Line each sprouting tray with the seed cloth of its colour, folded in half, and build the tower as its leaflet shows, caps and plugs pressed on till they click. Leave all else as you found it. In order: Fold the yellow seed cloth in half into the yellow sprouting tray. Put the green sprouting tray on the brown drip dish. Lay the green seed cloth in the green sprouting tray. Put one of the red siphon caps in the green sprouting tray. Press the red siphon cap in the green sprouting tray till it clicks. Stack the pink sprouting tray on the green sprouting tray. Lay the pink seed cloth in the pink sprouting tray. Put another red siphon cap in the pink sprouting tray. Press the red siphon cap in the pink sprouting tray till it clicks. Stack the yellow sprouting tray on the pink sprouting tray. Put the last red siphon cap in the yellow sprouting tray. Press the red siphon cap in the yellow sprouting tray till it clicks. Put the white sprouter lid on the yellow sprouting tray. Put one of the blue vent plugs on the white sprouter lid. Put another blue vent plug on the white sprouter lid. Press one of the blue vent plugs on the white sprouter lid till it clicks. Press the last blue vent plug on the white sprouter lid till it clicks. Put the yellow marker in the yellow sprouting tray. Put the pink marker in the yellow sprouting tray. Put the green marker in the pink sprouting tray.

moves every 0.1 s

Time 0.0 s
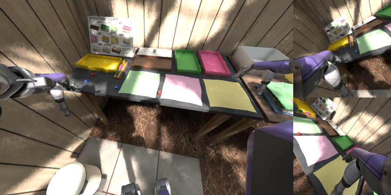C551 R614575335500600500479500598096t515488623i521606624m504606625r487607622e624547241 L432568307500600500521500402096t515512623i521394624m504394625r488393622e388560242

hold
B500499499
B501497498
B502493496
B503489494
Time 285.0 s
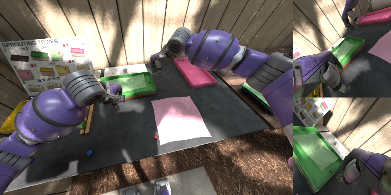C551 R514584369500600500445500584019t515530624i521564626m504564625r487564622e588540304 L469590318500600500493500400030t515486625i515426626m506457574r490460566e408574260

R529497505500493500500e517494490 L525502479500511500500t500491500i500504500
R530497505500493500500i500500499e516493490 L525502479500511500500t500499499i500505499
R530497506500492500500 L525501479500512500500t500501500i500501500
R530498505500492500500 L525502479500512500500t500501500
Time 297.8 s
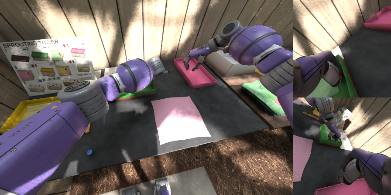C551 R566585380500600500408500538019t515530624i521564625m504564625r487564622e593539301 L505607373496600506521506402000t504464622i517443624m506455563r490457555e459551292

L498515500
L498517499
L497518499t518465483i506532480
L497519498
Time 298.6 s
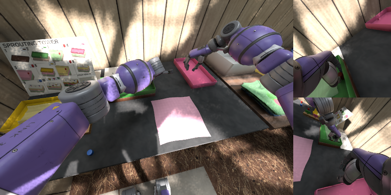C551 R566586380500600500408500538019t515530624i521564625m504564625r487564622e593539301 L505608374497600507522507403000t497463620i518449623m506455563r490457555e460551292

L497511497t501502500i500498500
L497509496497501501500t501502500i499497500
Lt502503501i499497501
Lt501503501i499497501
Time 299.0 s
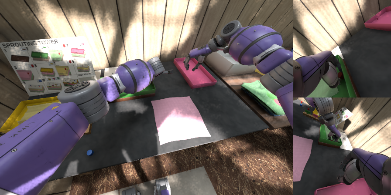C551 R566586380500600500408500538019t515530624i521564625m504564625r487564622e593539301 L505608373497600506521506402000t497464620i518446622m506455563r490457555e459552292

Lt509512503i499487502m500501504r500501504
L498508498t516517504i498480503r500501505
L497505499t520519505i497477503m500501508r500501505
L498500499t522519504i497479502m500501507r500501506
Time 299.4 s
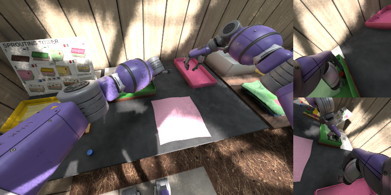C551 R566585380500600500408500538019t515530624i521564625m504564625r487564622e594539301 L504607373496600505521506402013t506471621i516429625m506456567r490458560e459551292

L501495499t520517503i498489500m500500506r500501505
L501488499t515512501i500503500m500500504r500501504
L499482500t502501500i500509500r500501502e494487504
L499483499t496495500i501509500e494484505
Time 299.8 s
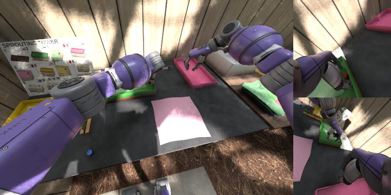C551 R566585380500600500408500538019t515530624i521564625m504564625r487564622e593539301 L504601373496600505521505402030t524486624i515426625m506457574r490460565e457549293

L500489500t491492500r500500501e496489503
Lt492493500
hold
hold
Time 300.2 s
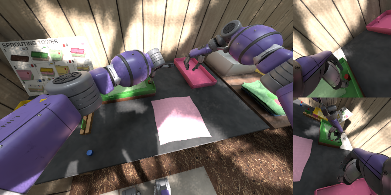C551 R566585380500600500408500538019t515530624i521564625m504564625r487564622e593539301 L504599373496600504521505402021t516478624i515428625m506457574r490460566e456546294

L499498499506500499500
L499496497511500498500
L499496496513500498500
L500495497514500497500
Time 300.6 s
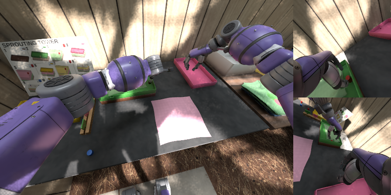C551 R566585380500600500408500538019t515530624i521564625m504564625r487564622e594539301 L504598372498598518521518404020t515478624i515428625m506457574r490460566e450548293

L501495497514500497500
L500496498512500498500
L500498499507500499500
L500500499
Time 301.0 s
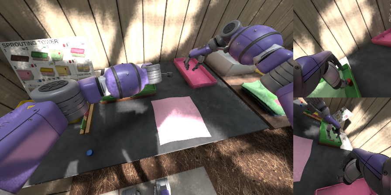C551 R566585380500600500408500538019t515530624i521564625m504564625r487564622e594539301 L504596372501594534522533408020t515478624i515429625m506457574r490460566e445550292

hold
hold
Li500499500
Lt515494500i500492501m499500505r500500501
Lt540474492i501468497m498489532r500501516
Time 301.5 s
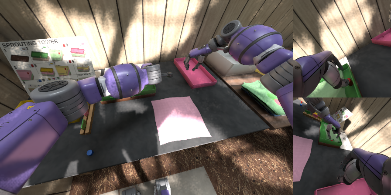C551 R566585380500600500408500538019t515530624i521564625m504564625r487564622e594539301 L504596372501594534522533408020t518477624i515427625m506457575r490460566e445551292

Lt551454477i506443484m496446551r497475548
Lt537439461i507444476m497402530r493423547
Lt503438454i509462477m500401496r493402518
Lt489459469i507482485r496422489
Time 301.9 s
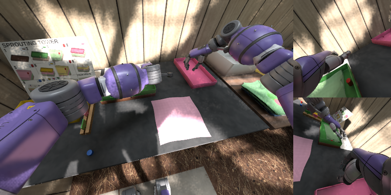C551 R566585380500600500408500538019t515530624i521564625m504564625r487564622e593539301 L504596372501594534522533408034t572416589i522365605m503369619r484395620e445551292

Lt488482486i504495496m502487491
Lt497500502i499506506m500508506r500489491
Lt497514510i492537525m499544520r500518511
Lt489528513i490569527m500586501r504571513
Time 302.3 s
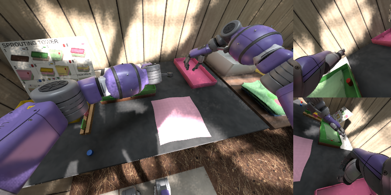C551 R566585380500600500408500538019t515530624i521564625m504564625r487564622e593539301 L504596372501594534522533408020t559401579i523369609m504365616r483363604e445551292

Lt477540508i494578517m502592466r507597480
Lt468545498i499558502m503561454r506576454
Lt476532494i501527497r504532452
Lt485517495i500508498
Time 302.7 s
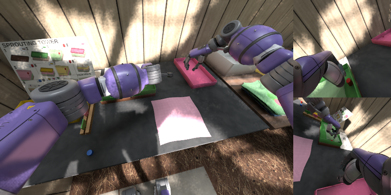C551 R566585380500600500408500538019t515530624i521564625m504564625r487564622e593539301 L504596372501594534522533408000t529449585i517447626m506456581r490460575e445551292

Lt495504497i500503499m500501494r500500492
Lt496503498i500505499m500500495r500500497
L500503500
L501507499
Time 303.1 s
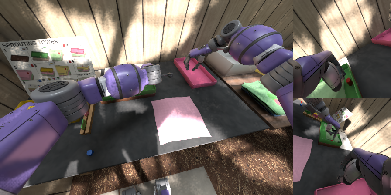C551 R566585380500600500408500538019t515530624i521564625m504564625r487564622e593539301 L504597372501594534522533408000t521455581i517452625m506457575r490460566e445551292

L501509498500501499500
L501508498
L501508498
L502508498e502501500
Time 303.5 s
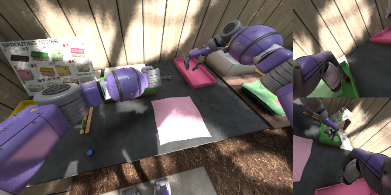C551 R566585380500600500408500538019t515530624i521564625m504564625r487564622e594539301 L504600371502594534521533408000t521456581i517453624m506457575r490460566e445553291

hold
hold
hold
L499502501
L498504504
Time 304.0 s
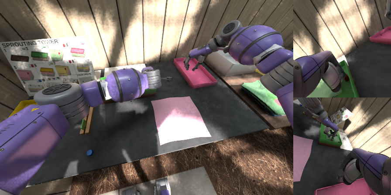C551 R566585380500600500408500538019t515530624i521564625m504564625r487564622e594539301 L505601371502594534521533408000t521456581i517453624m506457575r490460566e445553291

L498505505
L499504503
L500504501
hold
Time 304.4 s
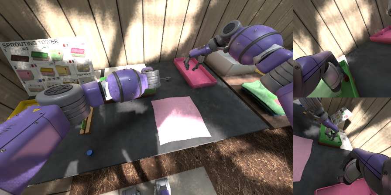C551 R566585380500600500408500538019t515530624i521564625m504564625r487564622e594539301 L504602373502594535521533408000t521456581i518454624m506457575r490460566e446553291

hold
Li500497501
hold
hold
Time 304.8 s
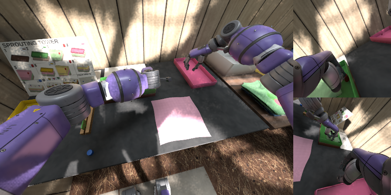C551 R566585380500600500408500538019t515530624i521564625m504564625r487564622e594539301 L504602373502594535521533408000t521456581i518454624m506457575r490460566e446553291

L500505500i499496501
L500508500
L500510500
L499512500i499495502
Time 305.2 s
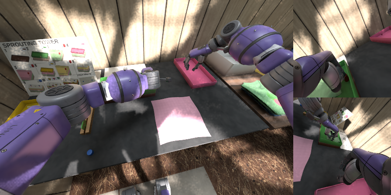C551 R566585380500600500408500538019t515530624i521564625m504564625r487564622e593539301 L504603373503594535521534408000t521456581i517454624m506457575r490460566e446554291

L499513501
L499513501i499495502
L499515500i499497501
hold
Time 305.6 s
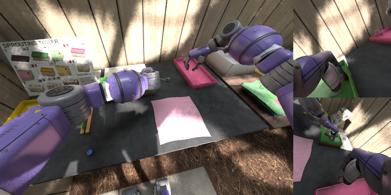C551 R566585380500600500408500538019t515530624i521564625m504564625r487564622e593539301 L504603373503593536521535409000t521456581i517450625m506457575r490460566e446554291

L499515500
Li500501499
Li500502499
Li500502499
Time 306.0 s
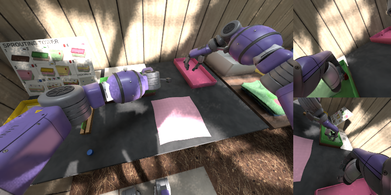C551 R566585380500600500408500538019t515530624i521564625m504564625r487564622e593539301 L504603373503593536521535409000t521456581i516446626m506457575r490460566e446554291

Li501504499
L498516500i501505499
L498518500i501506498
L498520500i501507498
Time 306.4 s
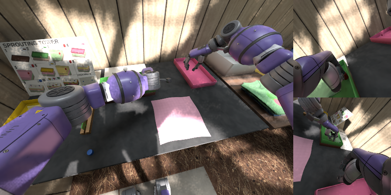C551 R566585380500600500408500538019t515530624i521564625m504564625r487564622e593539301 L504603373503593537521535409000t521456581i516445626m506457575r490460566e446555291

L498521499
L498522499i501509498
L498523500
L498523500i502511497
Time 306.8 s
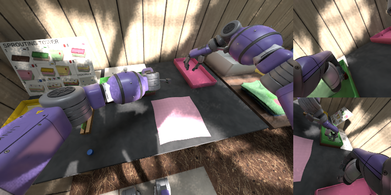C551 R566585380500600500408500538019t515530624i521564625m504564625r487564622e593539301 L504603374502593538521536409000t521456581i516446626m506457575r490460566e446555291

Li502513496
L499523498i502514495
hold
Li503515495
Li503515495
Li503518493
L500522498i502516494
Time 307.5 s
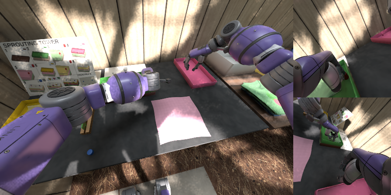C551 R566585380500600500408500538019t515530624i521564625m504564625r487564622e594539301 L504603374502592538521537409000t521456581i517447626m506457575r490460566e447555291

L500518498i502517494
L499514498i503518493
L499508498i503519493
L499500496i503519492
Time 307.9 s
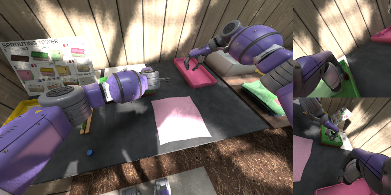C551 R566585380500600500408500538019t515530624i521564625m504564625r487564622e594539301 L504603374502593537521536409000t521456581i519451625m506457575r490460566e446554291

L500492493
L496483491i501512494e488490501
L492477489i500499500e484487501
L492481490i499495502
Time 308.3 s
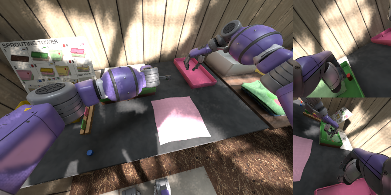C551 R566585380500600500408500538019t515530624i521564625m504564625r487564622e593539301 L502597369502594535521533408000t521457581i519460622m506457575r490460566e441551291

L496491494i499496501
Li499498501
Li499494502
hold
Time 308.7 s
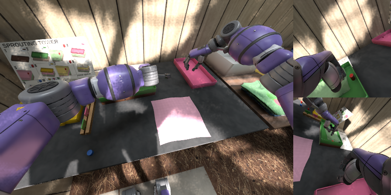C551 R566586380500600500408500538019t515530624i521564625m504564625r487564622e593539301 L501594368502594534521533408000t521456581i518456623m506457575r490460566e439551291

hold
hold
Lt500500506i499493502m500500503
Lt499507527i499475505m499497519r500502511
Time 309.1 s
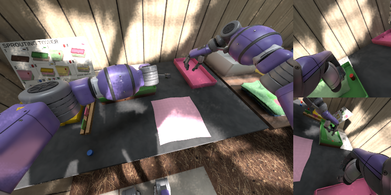C551 R566586380500600500408500538019t515530624i521564625m504564625r487564622e593539301 L501594368502594534521533408000t521456584i517449625m506457577r490460566e439551291

Lt496530542i501456503m498476541r499492537
Lt495548536i504452498m498453544r497457554
Lt496545518i505465495m499441530r498439543
Lt498531502m500464511r499444519
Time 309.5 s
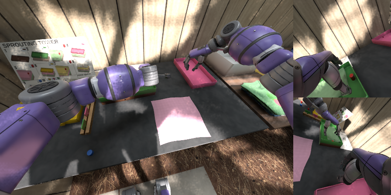C551 R566586380500600500408500538019t515530624i521564625m504564625r487564622e593539301 L501594368502594534521533408084t516502625i520400626m504406625r488415623e439551291

Lt499515498m500479502r500471501
Lm500492500r500486498
Rt500498500i500502500m500501500r500502500 Lt500496501i500501501m500502500r500499499
R494502501502496500500 L502498492498500501500t500489501i500507500m500511499r500507500
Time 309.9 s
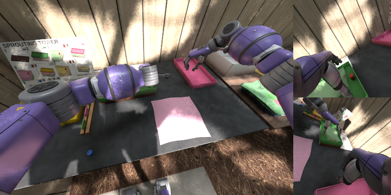C551 R566586380500600500408500538019t515530624i521564625m504564625r487564622e593539301 L501594368502594534521533408096t515511623i521396625m504396626r488395622e439551291

R486504503503492500500 L505496482495500502500t500488501i500512501m500511500r500512500
R482504504504489499500 L506495477493500502500t500488500i500512500m500511500r500511500
R481504504504489499500 L506495476493499501500t500490500i500512500m500512500r500511500
R481505504504489499500 L506494477493499502500t500489500i500511500m500512500r500511500e502494503
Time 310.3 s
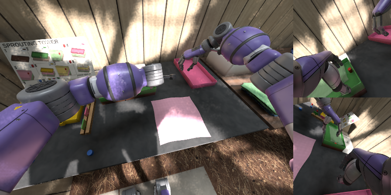C551 R559587381500600506403499525022t515528624i521566625m504565625r487566622e589540303 L503592359500597526521526406070t515496625i521411625m504411625r488409622e439550291

R481505504504488499500 L507494476492500502500t500488500i500512500m500512500r500511500e503493503
R482504504504489499500 L507495476492500502500t500489500i500512500m500512500r500512500e503495502
R482504504504489499500 L507495477493500502500t500490500i500512500m500512500r500512500e504496502
R480506503504488499500 L508499476493500501500t500491500i500512500m500512500r500512500e504500501
